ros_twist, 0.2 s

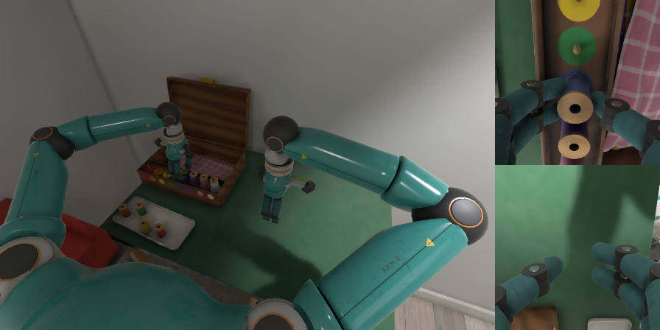R 394 -180 962, 0 0 -100, -99 14 0, 24, tips 0 -21 146, 12 20 146, -12 20 147. L 549 165 873, 0 0 -100, 99 -15 0, 18, tips 0 18 145, 12 -17 146, -12 -17 146. Base. Camera 1 -219 1479, 71 20 -68, 24 -97 -3

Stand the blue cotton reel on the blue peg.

right_twist: {linear: {x: 0.000, y: 0.000, z: 0.000}, angular: {x: 0.00, y: 0.00, z: 0.00}}
right_gripper: {position: 0.024}
right_thumb: {thumb_x: 0.000, thumb_y: 0.000, thumb_z: 0.000}
right_index: {index_x: 0.000, index_y: 0.000, index_z: 0.000}
right_middle: {middle_x: 0.000, middle_y: 0.000, middle_z: 0.000}
left_twist: {linear: {x: -0.001, y: -0.003, z: 0.010}, angular: {x: 0.00, y: 0.00, z: 0.00}}
left_gripper: {position: 0.018}
left_thumb: {thumb_x: 0.000, thumb_y: 0.041, thumb_z: 0.013}
left_index: {index_x: 0.000, index_y: -0.045, index_z: 0.013}
left_middle: {middle_x: 0.000, middle_y: -0.030, middle_z: 0.008}
cmd_vel: {linear: {x: 0.000, y: 0.000}, angular: {z: 0.00}}
